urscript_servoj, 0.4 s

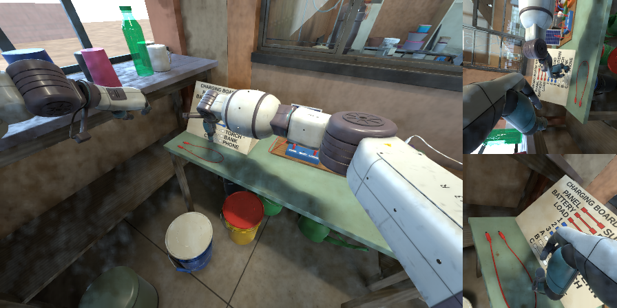R joints 112 4 -92 66 53 -63 60, 898 205 91, 0 -1 -100, 98 20 -1, 10, tips 24 37 133, 26 79 135, 9 54 93. L joints 141 85 -108 126 51 -43 -3, 710 408 306, 61 39 -69, -64 76 -13, 11, tips 22 -36 153, 24 -80 155, 9 -54 93. Torso joints 405. Base. Camera 230 12 584, 74 10 -66, 14 -99 0
servoj([1.9578, 0.0686, -1.6135, 1.1485, 0.9228, -1.1047, 1.0385]) # right
rq_move(234) # right
set_thumb([0.024, 0.037, 0.133]) # right
set_index([0.026, 0.079, 0.135]) # right
set_middle([0.009, 0.054, 0.093]) # right
servoj([2.4585, 1.4757, -1.8775, 2.2001, 0.8855, -0.7451, -0.0554]) # left
rq_move(232) # left
set_thumb([0.022, -0.036, 0.153]) # left
set_index([0.024, -0.080, 0.155]) # left
set_middle([0.009, -0.054, 0.093]) # left
set_torso([0.405])
set_base([0.000, 0.000, 0.0000])

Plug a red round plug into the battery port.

servoj([1.9140, 0.0252, -1.6319, 1.0754, 0.8855, -1.0472, 1.0418]) # right
set_middle([0.008, 0.055, 0.093]) # right
servoj([2.4568, 1.4758, -1.8782, 2.2017, 0.8792, -0.7454, -0.0525]) # left
rq_move(231) # left
set_index([0.023, -0.080, 0.155]) # left
set_middle([0.009, -0.054, 0.092]) # left
